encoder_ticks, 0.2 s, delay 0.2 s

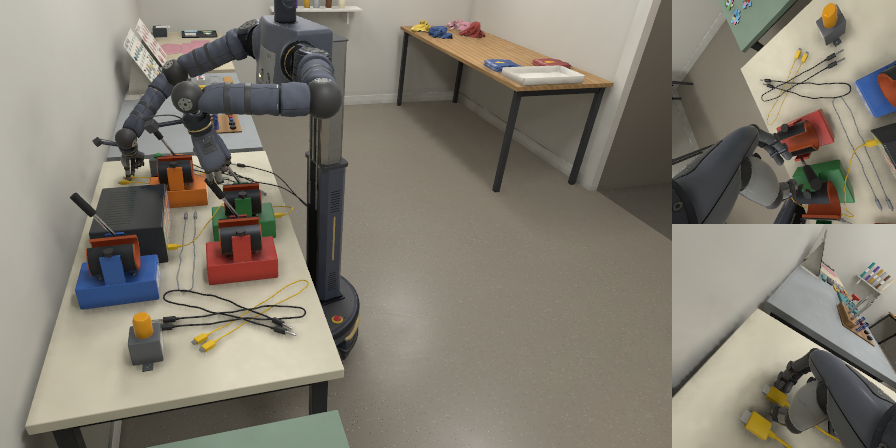R joints 64 31 -106 56 -122 81 -28, 555 -382 815, 10 -4 -99, -32 -95 1, 20, tips 15 25 124, 24 59 126, 6 61 125, -10 40 66, -22 39 59. L joints 96 71 -95 96 -79 104 -65, 440 372 1133, -23 -63 -74, 14 -78 62, 27, tips 15 -26 124, 24 -68 126, 6 -68 125, -10 -40 66, -22 -39 60. Torso joints 828. Base. Camera 762 1565 1711, -44 -73 -52, -87 49 4
2771,2396,846,2681,659,2974,1728,20,15,25,124,24,59,126,6,61,125,-10,40,66,-22,39,59,3145,2852,965,3145,1148,3229,1303,27,15,-26,124,24,-68,126,6,-68,125,-10,-40,66,-22,-39,60,828,0,0,2048

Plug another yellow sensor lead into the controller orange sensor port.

2768,2392,847,2674,660,2969,1725,13,15,32,123,23,53,124,6,58,124,-10,40,65,-21,39,59,3145,2851,965,3143,1149,3229,1303,27,15,-26,124,23,-68,126,6,-69,126,-10,-40,66,-21,-39,60,828,0,0,2048
